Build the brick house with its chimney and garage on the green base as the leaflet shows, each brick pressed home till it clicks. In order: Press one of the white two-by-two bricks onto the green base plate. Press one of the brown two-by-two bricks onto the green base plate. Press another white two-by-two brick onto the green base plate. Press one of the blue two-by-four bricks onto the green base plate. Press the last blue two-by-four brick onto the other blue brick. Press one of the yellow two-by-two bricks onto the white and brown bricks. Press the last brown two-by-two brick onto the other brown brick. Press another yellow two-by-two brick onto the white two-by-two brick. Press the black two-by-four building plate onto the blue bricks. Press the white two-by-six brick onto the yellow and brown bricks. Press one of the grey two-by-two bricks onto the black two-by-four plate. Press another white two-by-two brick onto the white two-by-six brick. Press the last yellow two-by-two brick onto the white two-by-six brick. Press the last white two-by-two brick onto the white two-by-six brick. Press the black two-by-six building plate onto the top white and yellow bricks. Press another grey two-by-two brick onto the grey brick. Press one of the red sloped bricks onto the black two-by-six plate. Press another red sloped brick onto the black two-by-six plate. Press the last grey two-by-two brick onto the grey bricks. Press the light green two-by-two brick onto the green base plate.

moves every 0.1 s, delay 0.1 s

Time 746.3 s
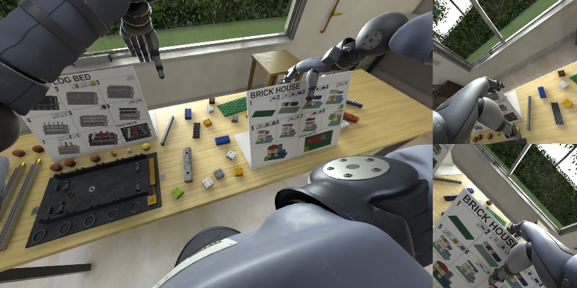C553 R561582362500600500451500587096t515488623i521606624m504606625r487607622l472604602e615518275 L449560365500600500549500413096t515512623i521394624m504394625r487393622l472396602e412539284 E471554

hold
R500496500
R499490501
R498477503
R497463505
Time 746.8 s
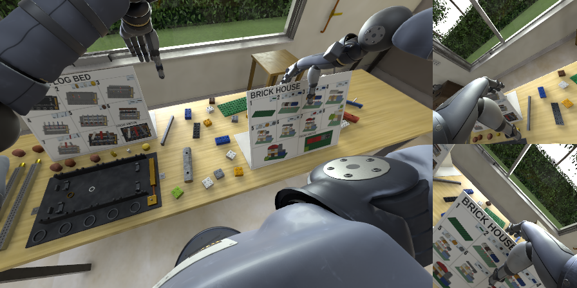C553 R561578362500600500451500587096t515488623i521606624m504606625r487607622l472604602e615518274 L449560365500600500549500413096t515512623i521394624m504394625r487393622l472396602e412539284 E471554

R502457513500504500500
R510461524500509500500
R519472532500514500500e491488516
R525485536500517500500e489487517
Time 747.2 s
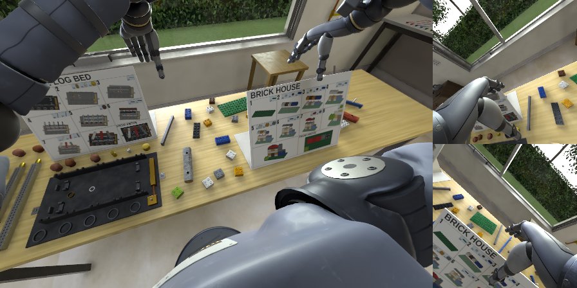C553 R564561370500600500459500591096t515488623i521606624m504606625r487607622l472604602e614516278 L449560365500600500549500413096t515512623i521394624m504394625r487393622l472396602e412539285 E471554

R528493537500518500500e489489519
R528495537501519500500e488490520
R528495537501519500500e487491522
R528496537501519500500e486492524
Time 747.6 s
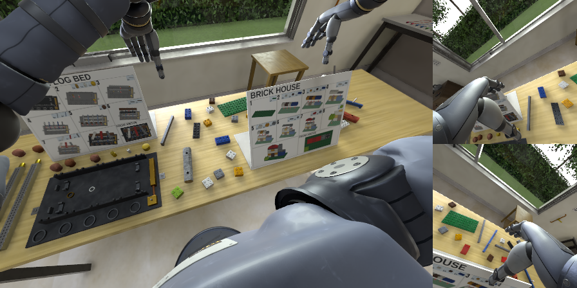C553 R576558386500600500486500599096t515488623i521606624m504606625r487607622l472604602e609511286 L449560365500600500549500413096t515512623i521394624m504394625r487393622l472396602e412539284 E471554

R527496536501518499500e485493525
R526496534500517499500e484495526
R523497529500515500500e484496524
R519497525501513500500
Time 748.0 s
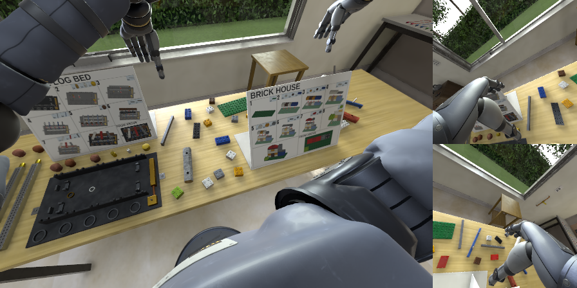C553 R587556401500600499513501599096t515488623i521606624m504606625r487607622l472604602e602509297 L449560365500600500549500413096t515512623i521394624m504394625r487393622l472396602e412539284 E471554

R515497519501510499500
R511498514501507499500
R507499509501505500500
R505499506500503500500
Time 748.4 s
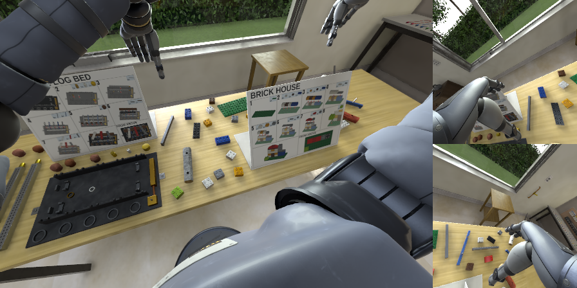C553 R593555409500600500526500596096t515488623i521606624m504606625r487607622l472604602e597508305 L449560365500600500549500413096t515512623i521394624m504394625r487393622l472396602e412539284 E471554

R503499503
R501499501500501500500
hold
R500499500
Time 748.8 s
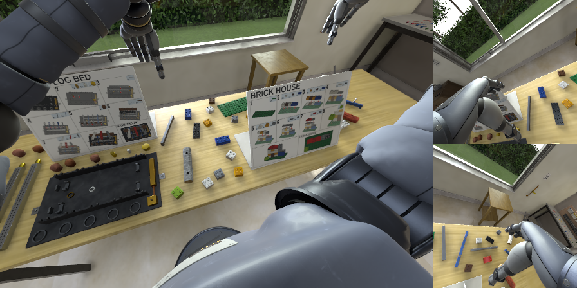C553 R595555411500600500529501596096t515488623i521606624m504606625r487607622l472604602e595509307 L449560365500600500549500413096t515512623i521394624m504394625r487393622l472396602e412539284 E471554

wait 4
Li501500500r500511501l500502501
Li502500500m501500500r500542494l502524507
Li502500500m502500500r502564467l506554496
Lr503551448l507561468
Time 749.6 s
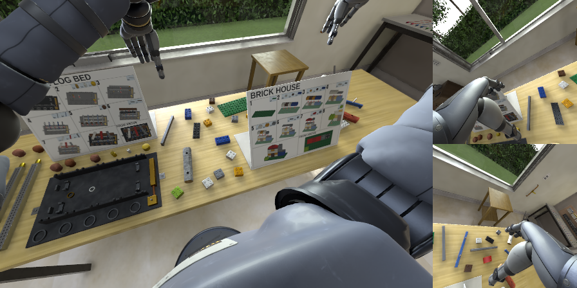C553 R595555411500600500529500596096t515488623i521606624m504606625r487607622l472604602e595508307 L449560365500600500549500413096t515512623i522395624m504394625r487409622l472402605e412539285 E471554

Ll504538454
Ll502511463
Ll500500484
Lt500499500i501502501m500501500r500499495l501500494
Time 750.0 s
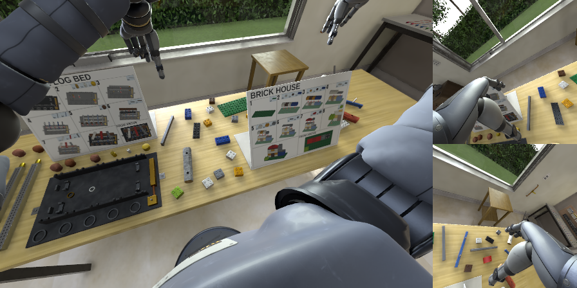C553 R595555411500600500529500596096t515488623i521606624m504606625r487607622l472604602e595508307 L449560365500600500549500413096t515512623i523394624m506394625r490460571l479461563e412539284 E471554

L502501499500501500500t500491501i501512501m500509500l500500498
L505502497500503500500t500489501i500514501m500512500e497498498
L510505494500505500500t500485501i500512500m500512500r500500499e495497497
L514507492500508500500t500488500i500510499m500512500e494495496
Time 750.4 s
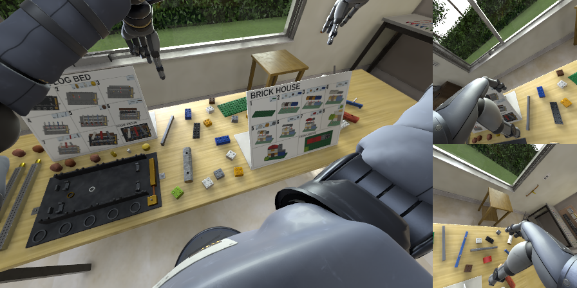C553 R595555411500600500529500596096t515488623i521606624m504606625r487607622l472604602e595508307 L451561364500600500546500411082t515503624i524407626m506404625r490459567l479461560e411538284 E471554

L520510490500511500500t500487500i500510500m500512500e494494496
L525513487500514500500t500493500i500505500m500510500e494499497
L530515485500516500500t500495500i500504500m500505500e497505500
L533517484500517499500t500495500i500503500r500500499
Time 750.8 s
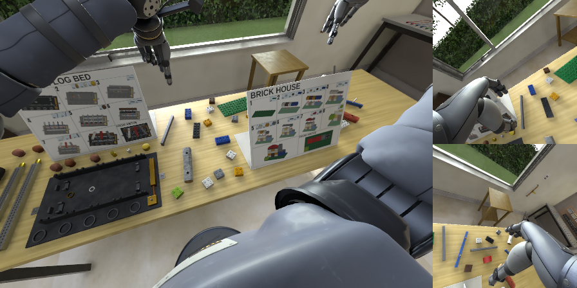C553 R595555411500600500529500596096t515488623i521606624m504606625r487607622l472604602e595508307 L459565360499600500532500405058t515490624i524417625m506416625r490459566l479461560e409537283 E471554

L534518483500518499500t501483498i499509499m500506498r500500497l500499498
L534519483500519500500t500496500i500503500m500503500r500500499l500500499
L534522484500519500500t500504500i500498500m501500500r500500501l501500500e502506502
L534528483500518500500e502500501
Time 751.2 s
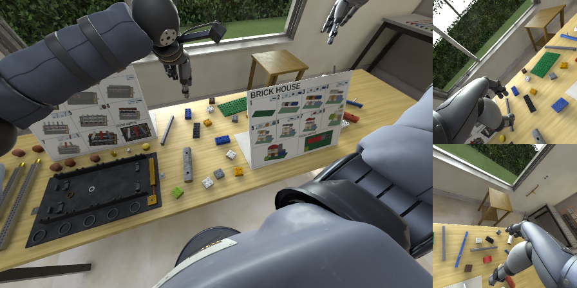C553 R595555411500600500529500596096t515488623i521606624m504606625r487607622l472604602e595508307 L474573353500600500505500400041t516479624i523423625m506421624r490459564l478461558e409542284 E471554

L532534484500517500500l500500501e503498501
L530540485499516499500m500499500e504509503
L527544487499514499500e506520505
L524546488500513499500e506528505
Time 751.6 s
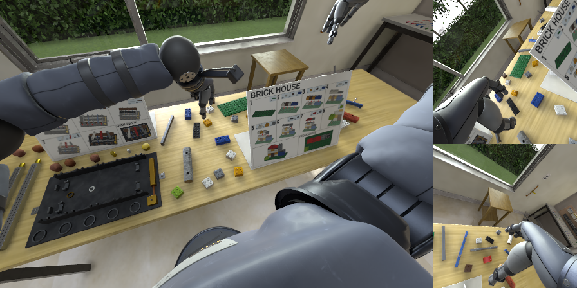C553 R595555411500600500529500596096t515488623i521606624m504606625r487607622l472604602e595508307 L488587346499600500479500402053t515487624i523419625m507419625r490459566l479461560e411544285 E471554

Re500500501 L524545488500513500500e507534504
L524545487500513500500
L523544488500513500500
L522542489500512499500e511538500
